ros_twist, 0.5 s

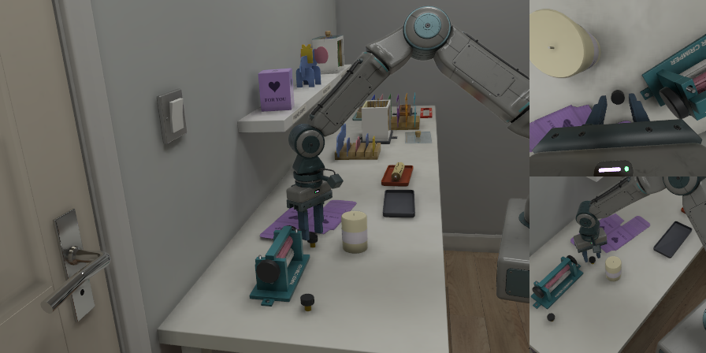R 583 139 39, 0 0 -100, 33 95 0, 40. Base. Camera 122 1201 543, 46 -84 -30, -89 -45 -8

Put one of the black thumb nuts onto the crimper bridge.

twist: {linear: {x: 0.000, y: 0.000, z: -0.017}, angular: {x: 0.00, y: 0.00, z: 0.07}}
gripper: {position: 0.040}
cmd_vel: {linear: {x: 0.000, y: 0.000}, angular: {z: 0.000}}
